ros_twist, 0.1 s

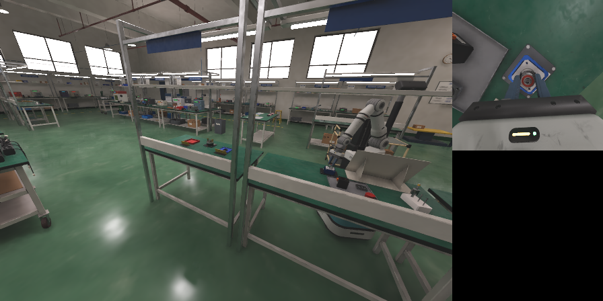R 220 -455 898, 8 -22 -97, -94 -35 0, 31. Base. Camera 1557 -1317 1492, -93 -8 -37, -10 99 3

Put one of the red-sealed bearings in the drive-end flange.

twist: {linear: {x: 0.000, y: 0.000, z: 0.000}, angular: {x: 0.00, y: 0.00, z: 0.00}}
gripper: {position: 0.000}
cmd_vel: {linear: {x: 0.000, y: 0.000}, angular: {z: 0.00}}
